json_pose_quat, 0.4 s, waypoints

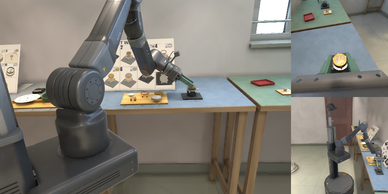R 675 97 72, 54 -62 -57, -76 -66 0, 38. Base. Camera -140 -561 403, 58 73 -36, 77 -63 -4
{"arm": {"position": [0.675, 0.097, 0.072], "rotation": [0.194, 0.806, -0.367, 0.422], "gripper": 0.038}, "base": [0.000, 0.000, 0.000]}

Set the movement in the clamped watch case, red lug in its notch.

{"arm": {"position": [0.675, 0.097, 0.061], "rotation": [0.193, 0.806, -0.367, 0.422], "gripper": 0.037}}
